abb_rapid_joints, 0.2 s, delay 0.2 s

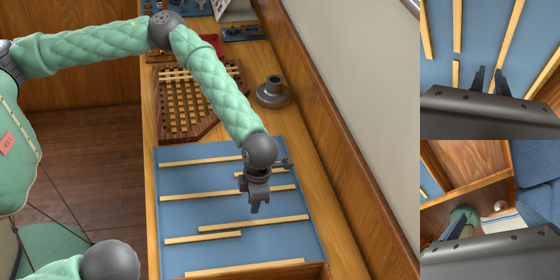R joints 7 106 7 111 110 -97 23, 568 -610 1073, 0 0 -100, 0 -100 0, 110. L joints 105 3 -105 72 109 -81 72, 841 -211 907, -1 0 -100, 11 -99 0, 23. Torso joints 510. Base. Camera 706 -942 1871, 2 71 -70, 100 -2 0
T_ROB_R: MoveAbsJ [6.9,105.7,7.5,111.4,109.5,-97.1,22.7], vmax, fine, tool0;
T_ROB_R: g_MoveTo 110.0;
T_ROB_L: MoveAbsJ [104.6,2.6,-105.2,71.5,108.7,-81.2,72.1], vmax, fine, tool0;
T_ROB_L: g_MoveTo 22.7;
Set_torso [509.9];
Set_base [0.0,0.0,0.0];

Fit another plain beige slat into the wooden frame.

T_ROB_R: MoveAbsJ [6.9,105.7,7.5,111.5,109.6,-97.0,22.8], vmax, fine, tool0;
T_ROB_L: MoveAbsJ [103.1,-0.2,-105.2,68.1,107.9,-80.7,71.7], vmax, fine, tool0;
